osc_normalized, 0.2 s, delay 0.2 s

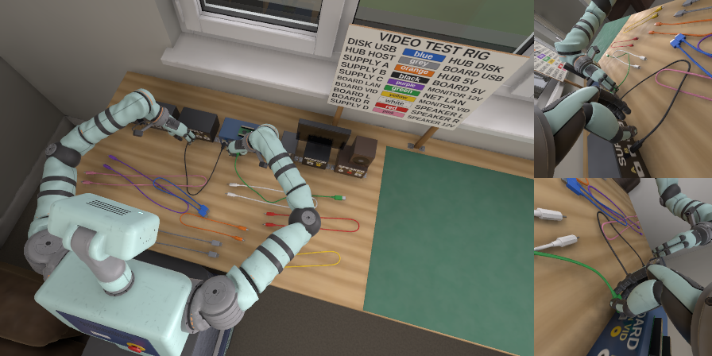R 633 -105 794, 22 9 -97, -21 98 4, 7, tips 16 30 104, 21 49 105, 5 50 105. L 609 79 850, 6 0 -100, 0 100 0, 21, tips 13 -22 104, 20 -55 105, 6 -56 105. Base. Camera 174 -351 1792, 36 11 -93, 26 -97 -1

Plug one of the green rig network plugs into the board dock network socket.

[0.024, -0.010, 0.002, 0.000, 0.000, 0.000, 1.00, 0.000, 0.000, 0.000, 0.000, 0.000, 0.000, 0.000, 0.000, 0.000, 0.000, 0.000, 0.000, 0.000, 0.000, 0.000, 0.49, 0.000, 0.000, 0.000, 0.000, 0.000, 0.000, 0.000, 0.000, 0.000, 0.000, 0.000, 0.000]
